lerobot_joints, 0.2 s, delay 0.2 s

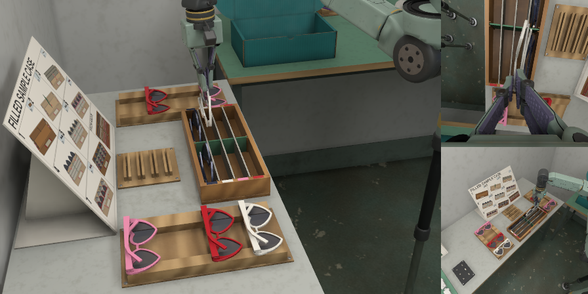R joints 52 106 -78 96 -69 99 -63, 721 -6 147, -3 4 -100, 94 34 -2, 4. Torso joints 618. Base. Camera 583 1171 693, 8 -85 -52, -100 -7 -3
{"j1.pos": 52.4, "j2.pos": 106.3, "j3.pos": -78.4, "j4.pos": 96.3, "j5.pos": -69.3, "j6.pos": 98.9, "j7.pos": -62.7, "grip.pos": 3, "t1.pos": 618.0, "forward.pos": 0.0, "left.pos": 0.0, "turn_left.pos": 0.0}

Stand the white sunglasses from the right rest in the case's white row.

{"j1.pos": 53.1, "j2.pos": 105.6, "j3.pos": -78.4, "j4.pos": 96.1, "j5.pos": -69.1, "j6.pos": 99.5, "j7.pos": -65.3, "grip.pos": 0, "t1.pos": 618.0, "forward.pos": -0.1, "left.pos": 0.2, "turn_left.pos": 0.0}
